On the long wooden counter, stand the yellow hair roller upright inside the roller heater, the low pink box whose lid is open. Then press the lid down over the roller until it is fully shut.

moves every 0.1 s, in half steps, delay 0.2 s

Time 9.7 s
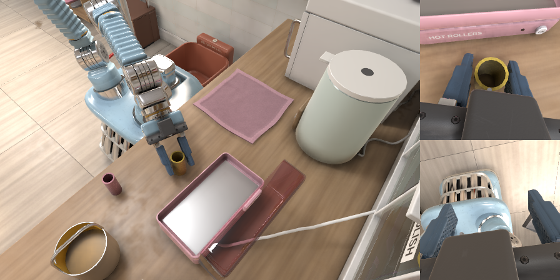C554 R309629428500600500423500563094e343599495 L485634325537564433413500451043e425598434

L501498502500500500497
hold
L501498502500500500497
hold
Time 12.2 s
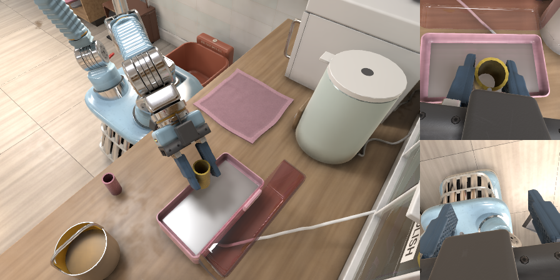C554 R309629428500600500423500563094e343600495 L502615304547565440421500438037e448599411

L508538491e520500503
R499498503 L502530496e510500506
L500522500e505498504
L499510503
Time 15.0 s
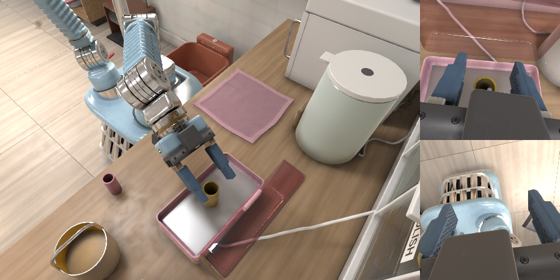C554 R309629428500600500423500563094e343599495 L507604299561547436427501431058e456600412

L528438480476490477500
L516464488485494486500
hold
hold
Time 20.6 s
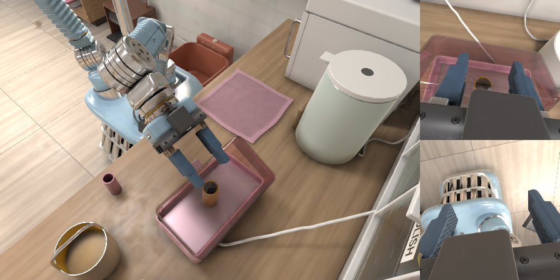C554 R309629428500600500423500563094e343599495 L501601304562554443432501427054e460601410

L484536521506500506500
L488526516505500504500
L494516510
L497508506
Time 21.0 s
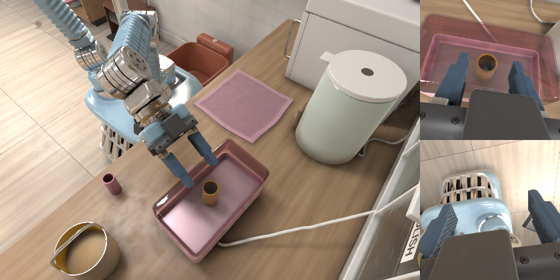C554 R309629428500600500423500563094e343599495 L498609308560558445432500427054e453598416

L498508504
L499508503
L501510502
hold
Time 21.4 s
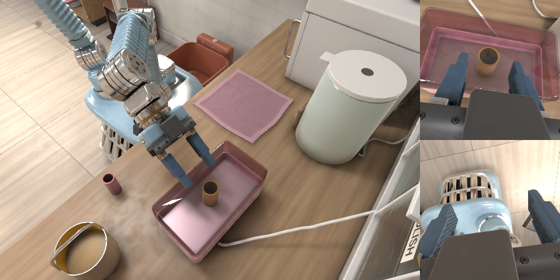C554 R309629429500600500423500563094e343599495 L497611309560558444432500427054e451598417

hold
hold
L492488509502500503506
L479468524502500503522
L457454543
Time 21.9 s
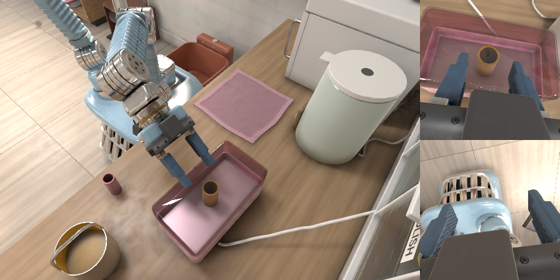C554 R309629429500600500423500563094e343599495 L497611309560558444432500427054e451598418

L441462559500500500516
L431476565
L432488566500500500507
L438496561
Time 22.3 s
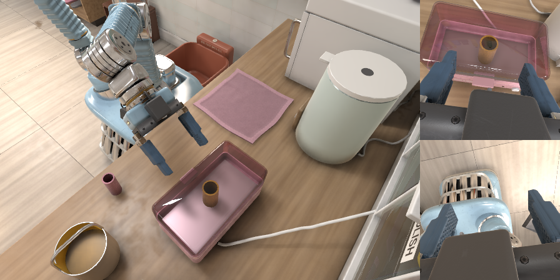C554 R309629428500600500423500563094e343599495 L487604318559559444432500427087e443596427

L449500552e458502547
L469502531
L489500513
hold
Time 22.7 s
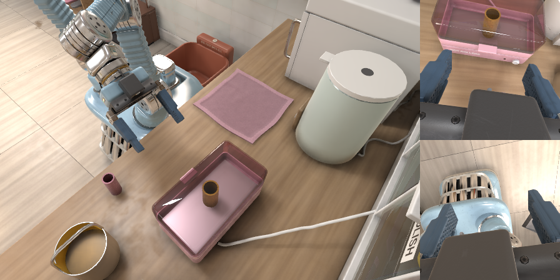C554 R309629429500600500423500563094e343599495 L475603329559558444432500427094e434597437

hold
hold
hold
hold
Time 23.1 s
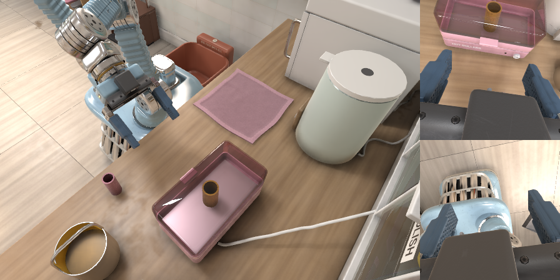C554 R309629429500600500423500563094e343599495 L474604330559559445432500427094e434597437

hold
hold
hold
hold
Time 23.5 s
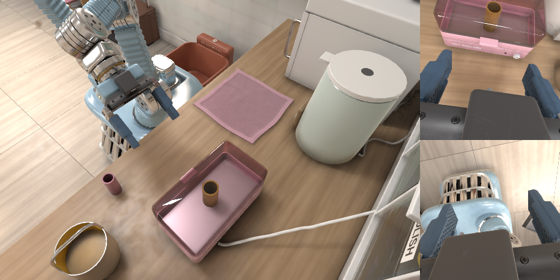C554 R309629429500600500423500563094e343599495 L474604330559559445432500427094e434597437

hold
hold
hold
hold
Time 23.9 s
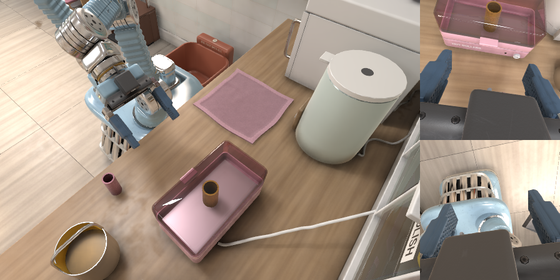C554 R309629429500600500423500563094e343599495 L474604330559559445432500427094e434597437

done
